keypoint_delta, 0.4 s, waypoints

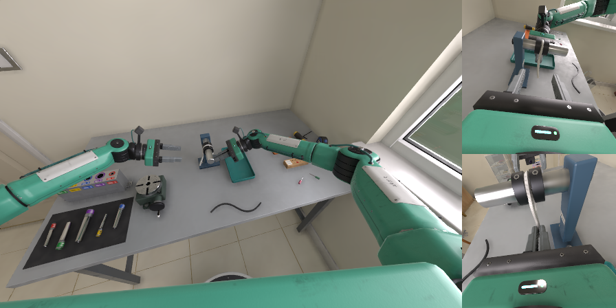R -69 537 502, -89 38 -24, -26 1 97, 4. L -223 464 461, 91 33 25, 27 0 -96, 58. Camera 630, 0 71 70, 100 0 0

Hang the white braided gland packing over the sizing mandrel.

R499514500499500505502500496 L500500500
